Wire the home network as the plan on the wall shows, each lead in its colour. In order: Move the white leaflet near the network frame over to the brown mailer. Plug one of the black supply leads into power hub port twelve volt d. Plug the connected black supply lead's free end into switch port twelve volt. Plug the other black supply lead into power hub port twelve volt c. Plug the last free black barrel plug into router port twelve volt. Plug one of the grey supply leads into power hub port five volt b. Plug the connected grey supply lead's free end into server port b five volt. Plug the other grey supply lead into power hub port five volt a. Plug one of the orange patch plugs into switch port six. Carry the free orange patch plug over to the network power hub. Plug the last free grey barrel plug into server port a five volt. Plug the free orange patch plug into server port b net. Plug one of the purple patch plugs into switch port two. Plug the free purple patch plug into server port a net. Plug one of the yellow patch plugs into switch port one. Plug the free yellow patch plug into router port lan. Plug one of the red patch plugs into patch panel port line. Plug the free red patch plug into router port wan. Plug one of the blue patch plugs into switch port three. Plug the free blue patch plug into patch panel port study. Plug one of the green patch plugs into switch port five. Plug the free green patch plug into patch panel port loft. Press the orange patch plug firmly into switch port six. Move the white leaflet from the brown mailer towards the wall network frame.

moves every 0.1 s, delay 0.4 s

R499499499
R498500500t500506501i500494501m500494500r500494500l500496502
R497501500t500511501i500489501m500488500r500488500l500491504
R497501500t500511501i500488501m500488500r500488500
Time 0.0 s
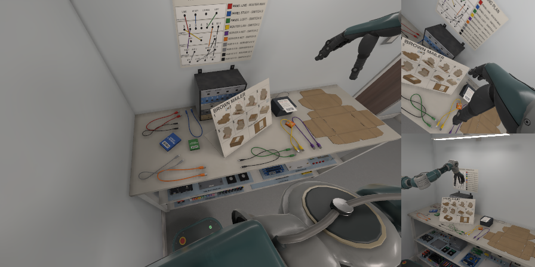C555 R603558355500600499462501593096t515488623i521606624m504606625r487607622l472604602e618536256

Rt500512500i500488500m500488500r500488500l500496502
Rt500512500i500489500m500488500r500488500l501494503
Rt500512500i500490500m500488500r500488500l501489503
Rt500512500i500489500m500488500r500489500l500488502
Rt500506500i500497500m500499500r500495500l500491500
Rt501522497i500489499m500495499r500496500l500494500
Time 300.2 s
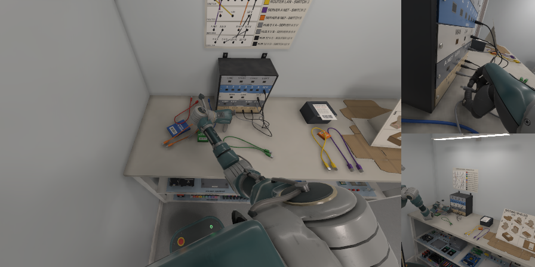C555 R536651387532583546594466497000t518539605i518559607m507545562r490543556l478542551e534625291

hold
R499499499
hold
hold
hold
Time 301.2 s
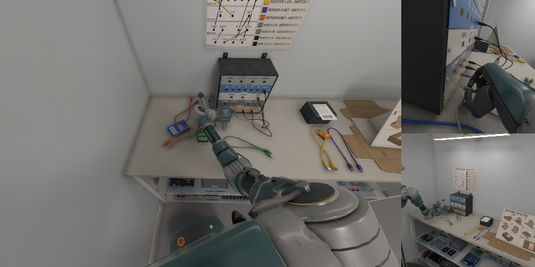C555 R536651390531582549594466498000t518539605i518559607m507545562r490543556l478542551e534624292

R500499504500501500500
R500499504501502500500
hold
R499499501t501505498i501495497
R499499500500500500500t501506498i501494497
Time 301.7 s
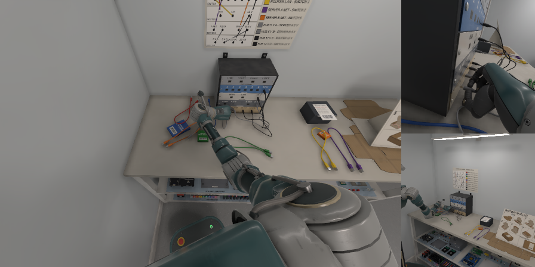C555 R535651393530582549594466498000t518539605i518559607m507545562r490543556l478542551e533622295

Rt501507497i501493496
R499499500t501508497i501491496
Rt502508496i502491495
Rt502509495i502490495
hold
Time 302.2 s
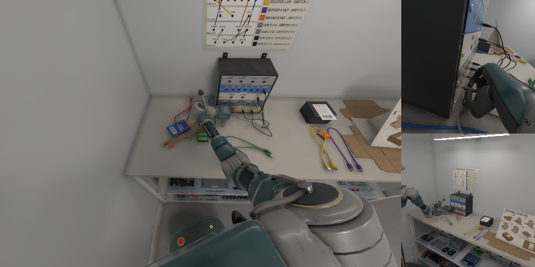C555 R536651395531582549594466496000t517540605i518560608m507545562r490543556l478542551e532621297

hold
hold
hold
hold
hold
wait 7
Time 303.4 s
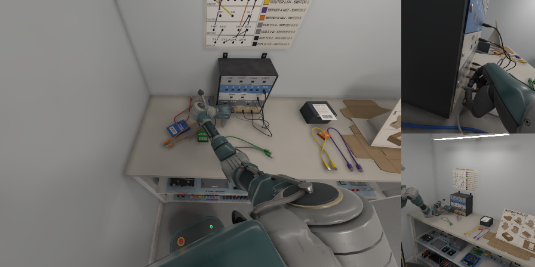C555 R536651395532582548594466496000t517540605i518560608m507545562r490543556l478542551e532621297

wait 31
R499499502501501507500t502512493i503487493m500500501
R499499504502503514500t503519487i504481487r500500501e501498504
R499499505502505517500t504522484i504477484
R498499505502505515500i503476483
R498499506501505504500r500500499
R498498506501505492500m500500499
R497498507501503484500
R498498508501501482500
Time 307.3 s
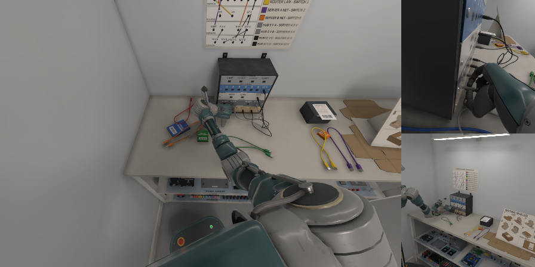C555 R535651396521585549598480492000t515541605i519560608m507545563r490543556l478542551e532621298

R498497508500499482500
R498497509500499482500
R498497509500499482500
R498496509501499484500
R498495508501499496500
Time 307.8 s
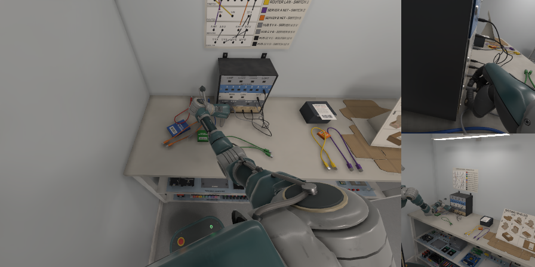C555 R535651397535581548594469484000t514542604i518560608m507545562r490543556l478542551e528617302

R499495508501499508500
R499495507501499509500
hold
hold
R499496504498494505500
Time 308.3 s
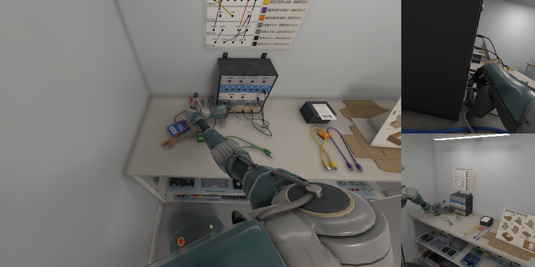C555 R536651398553570547584447485000t513542604i518561609m507545562r490543556l478542551e523613306

R500496502497490510500
R501497499497489510500
R500498498497492507500t508522484
Rt506515489i504481487m500499503r500499502l500499501
Rt504501498i501493495m500498507r500499504l501498505
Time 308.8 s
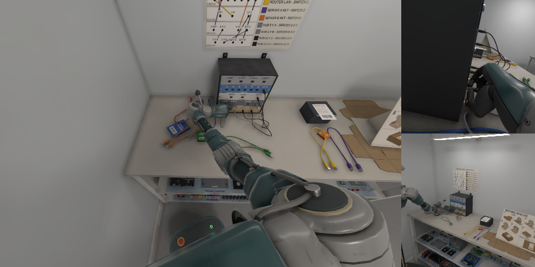C555 R536651398545576548589456487000t513542605i518561609m507545562r490543556l478542551e526616304

Rt504490501i500502499m500501508r500497507
R498498499t503488502i499504499m500499508r500498507
Rt501489502i499505500m500500505l500500502
Rl500500502
Ri500500501r500500502
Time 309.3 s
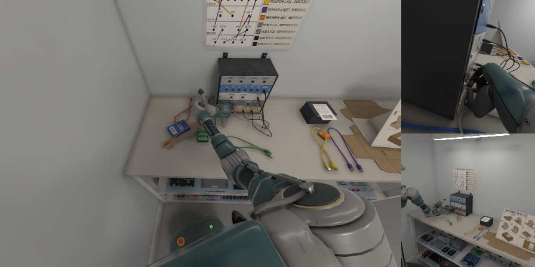C555 R536651397531582549594465498000t515541605i518560608m507544566r490542558l478540553e532620298

R500499498i500499500l500500502
R498494494
R496490489t500501500
R496488484t500502500l501500501
R496490481
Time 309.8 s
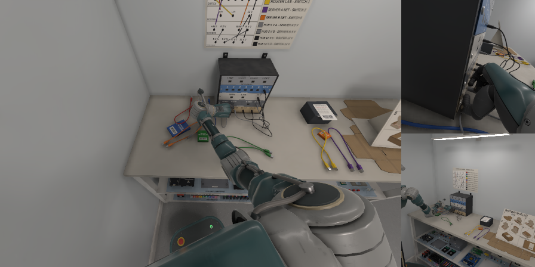C555 R536651397531582549594465499011t517528607i518565608m507544574r490540565l478539557e532620298

R497492480
R497494480
R498497486
hold
hold
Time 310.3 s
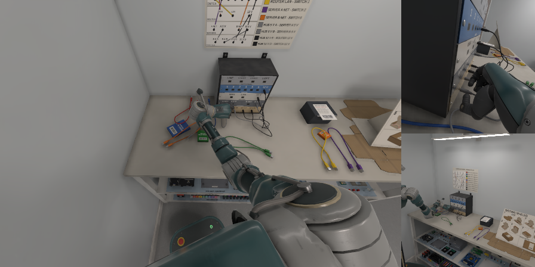C555 R534647392531582549594465499009t518530607i518564608m507544574r490540566l479539559e533623294

hold
R503502506502499500500
R506505512504499501500
R507508515504499501500
R506508513504500500500
